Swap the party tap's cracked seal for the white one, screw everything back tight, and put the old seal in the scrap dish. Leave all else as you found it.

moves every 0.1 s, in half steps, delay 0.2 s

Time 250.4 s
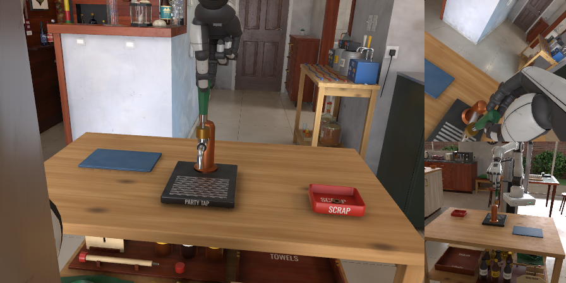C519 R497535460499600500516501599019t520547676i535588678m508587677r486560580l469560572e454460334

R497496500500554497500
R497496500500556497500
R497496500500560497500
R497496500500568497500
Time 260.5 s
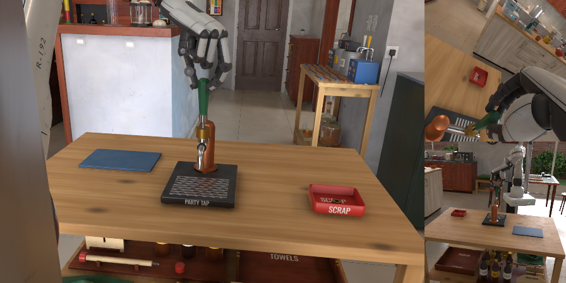C519 R496535461501600500593499463017t515548675i535585678m508588678r485561580l469560572e452471365

R498496496502510501500t516538484i494477491
R498496496500510500500
R498496496499508502500
R500498497500500500500t517539484
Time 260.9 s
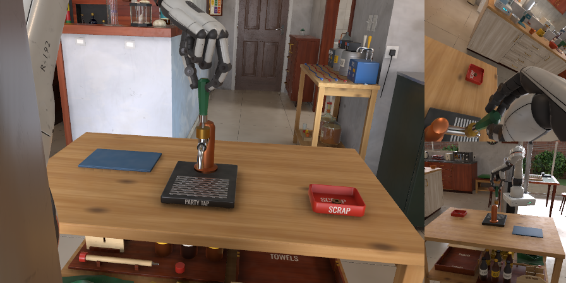C519 R496535461500600501590500456018t515548675i535585678m508588678r485561580l469560572e453473368

hold
R498498496t518539484m499480491
hold
hold
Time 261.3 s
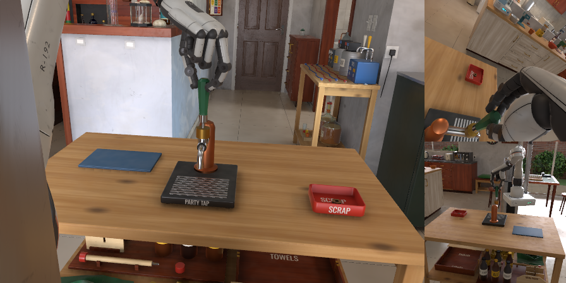C519 R496535461501600501590500456018t517547676i534585678m508588678r485561580l469560572e453474368

Rt516537485i495478491m500481491
R498498496500498500500t508519494i498489496m500490496
R498498496500494500500t499500500i501500500m500499500
R498498496500494500500t499499500i500501500m500501500
R500494497500494500500t499500500
R500476497500496500500t500500499i499500500m500501500
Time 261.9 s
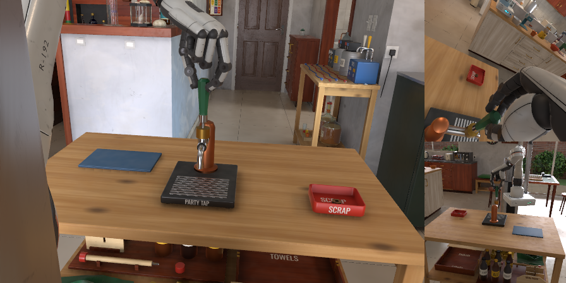C519 R496535461501600501591500459021t518546676i535587678m508589678r485561580l469560572e453473367

R498452496503498500500t500499500i500501500m500502500
R495438488507496498500t501492499i499508499m500508499r500498503l501498503
R493438478512494492500t503487500i499514499m501513499r501496505l500498505
R489454467519490487500t503484501i500517500m501516500r501497509l500497508
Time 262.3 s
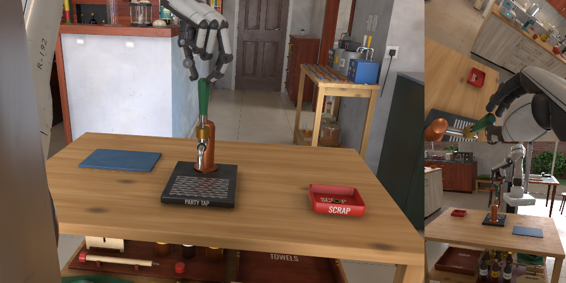C519 R496528461501600502593500462024t517544676i534588679m508592678r485561580l469560572e452472366

R486470461524486487500t503485501i500515500m501514500r501500506
R484476457527486487500m500507500r500500504l500500504
R482476456529486485500m500502500r499500503l501500502
R484476454529486485500r499500503l501500502
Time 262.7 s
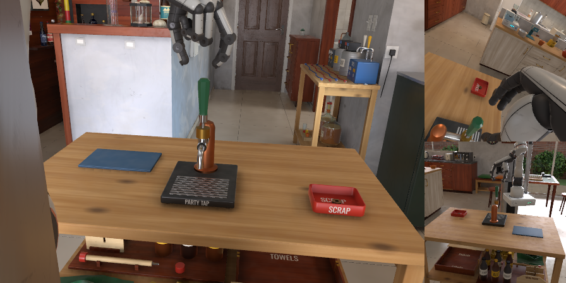C519 R494520455509598517595497470062t521526677i534608678m509610678r487558588l469556580e450464349

R484476454527486487500r500500503l501500502
R485478456526488485500r500500503l501500502
R486482461524488487500r500499502l501499502
R489486467520490488500
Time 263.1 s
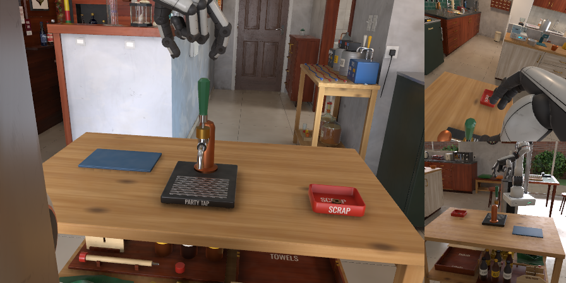C519 R491514447516590540597491479066t521523677i534610678m509610678r486558592l469556583e447459324

R491486471519490490500
R493488478514492493500
R494492482510494495500
R497496492505498497500
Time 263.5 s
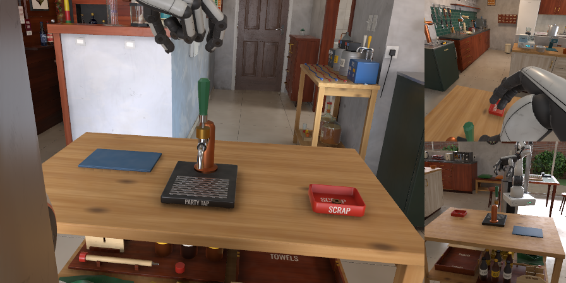C519 R489511441520581555598485486066t521523677i534610678m509610678r486557594l470555585e448460305

R500498497
hold
hold
hold
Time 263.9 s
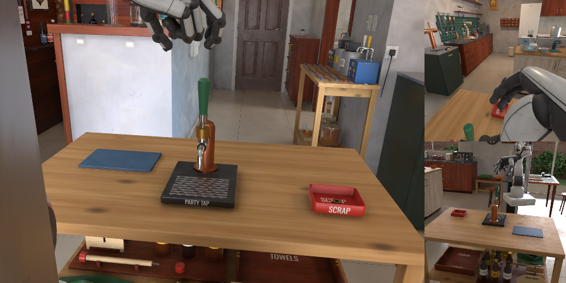C519 R488510439521579558598484487066t521523677i534610678m509610678r486557594l470555585e448461300

hold
R502500501
R503500503
hold
R500500500
hold
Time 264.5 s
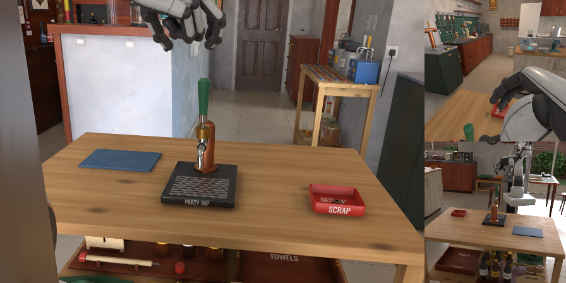C519 R489510439521579558598484486066t521523677i534610678m509610678r486557594l470555585e448461300

hold
hold
hold
hold
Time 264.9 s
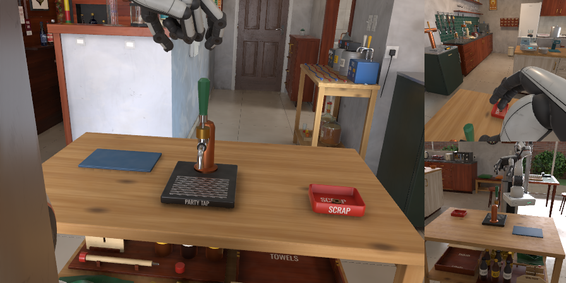C519 R489510439521579558598484486066t521523677i534610678m509610678r486557594l470555585e448461301

hold
hold
hold
hold
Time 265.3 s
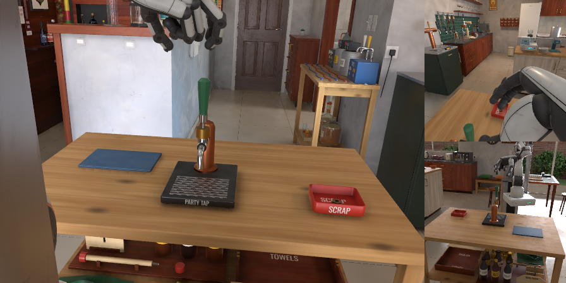C519 R489510439521579558598484486066t521523677i534610678m509610678r486557594l470555585e448461300

done
